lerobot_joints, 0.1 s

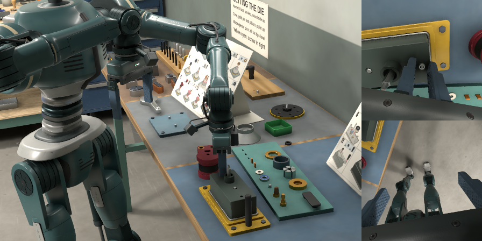R joints 106 41 -87 113 -74 97 -107, 392 -139 326, 0 0 -100, 0 -100 0, 110. L joints 81 17 -101 75 -95 75 -90, 512 67 85, 0 1 -100, -51 86 1, 19. Torso joints 508. Base. Camera 1243 -1143 832, -53 75 -39, 83 56 -6
{"right_j1.pos": 105.7, "right_j2.pos": 41.1, "right_j3.pos": -87.3, "right_j4.pos": 112.8, "right_j5.pos": -73.8, "right_j6.pos": 97.3, "right_j7.pos": -107.0, "right_grip.pos": 100, "left_j1.pos": 81.5, "left_j2.pos": 17.4, "left_j3.pos": -101.4, "left_j4.pos": 75.2, "left_j5.pos": -94.7, "left_j6.pos": 74.8, "left_j7.pos": -90.0, "left_grip.pos": 18, "t1.pos": 507.9, "forward.pos": 0.0, "left.pos": 0.0, "turn_left.pos": 0.0}

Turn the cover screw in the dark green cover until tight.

{"right_j1.pos": 105.7, "right_j2.pos": 41.1, "right_j3.pos": -87.3, "right_j4.pos": 112.8, "right_j5.pos": -73.8, "right_j6.pos": 97.3, "right_j7.pos": -107.0, "right_grip.pos": 100, "left_j1.pos": 81.0, "left_j2.pos": 17.6, "left_j3.pos": -100.6, "left_j4.pos": 75.5, "left_j5.pos": -95.7, "left_j6.pos": 75.2, "left_j7.pos": -62.2, "left_grip.pos": 18, "t1.pos": 508.0, "forward.pos": 0.0, "left.pos": 0.0, "turn_left.pos": 0.0}
